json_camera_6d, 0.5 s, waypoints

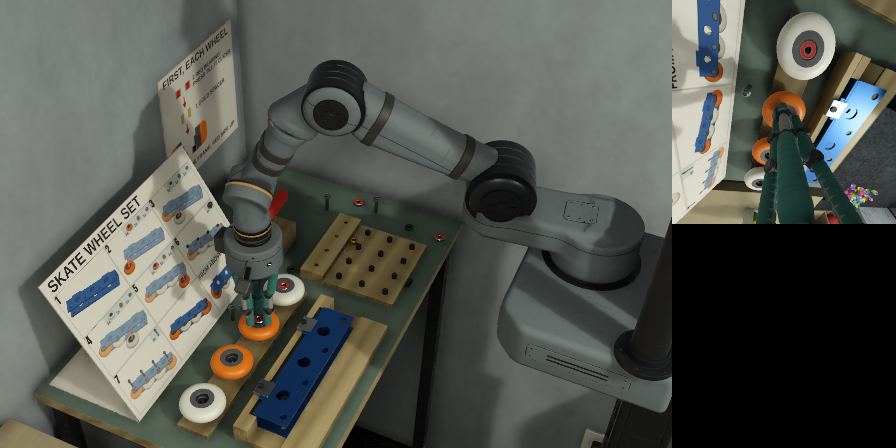R -142 167 1694, -1 75 66, 82 -37 43, 20. Base. Camera 1304, 1 -75 -66
{"arm": {"position": [-0.142, 0.167, 1.694], "rotation": [-0.571, -0.544, 0.615, 0.821, -0.371, 0.434], "gripper": 0.020}, "base": [0.000, 0.000, 0.000]}

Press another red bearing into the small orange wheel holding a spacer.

{"arm": {"position": [-0.143, 0.165, 1.692], "rotation": [-0.570, -0.544, 0.616, 0.821, -0.371, 0.433], "gripper": 0.035}, "base": [0.000, 0.000, 0.000]}
